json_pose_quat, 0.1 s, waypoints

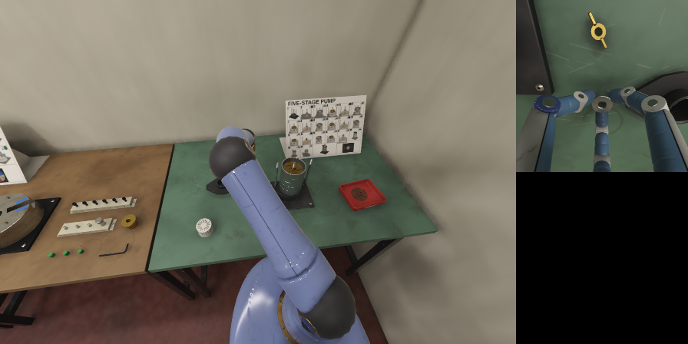R 587 102 904, 1 0 -100, 50 86 0, 21, tips 0 -18 145, 16 9 145, -16 9 146. Base. Head -9 49. Camera 17 140 1617, 65 -10 -75, -15 -99 0
{"arm": {"position": [0.587, 0.102, 0.904], "rotation": [0.004, 0.260, 0.966, 0.001], "gripper": 0.021, "thumb": [0.000, -0.018, 0.145], "index": [0.016, 0.009, 0.145], "middle": [-0.016, 0.009, 0.146]}, "base": [0.000, 0.000, 0.000], "head": [-0.149, 0.851]}

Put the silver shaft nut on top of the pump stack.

{"arm": {"position": [0.585, 0.092, 1.004], "rotation": [0.003, 0.166, 0.986, 0.002], "gripper": 0.006, "thumb": [0.000, -0.004, 0.139], "index": [-0.002, -0.001, 0.135], "middle": [0.003, -0.001, 0.135]}, "base": [0.000, 0.000, -0.001], "head": [-0.141, 0.859]}
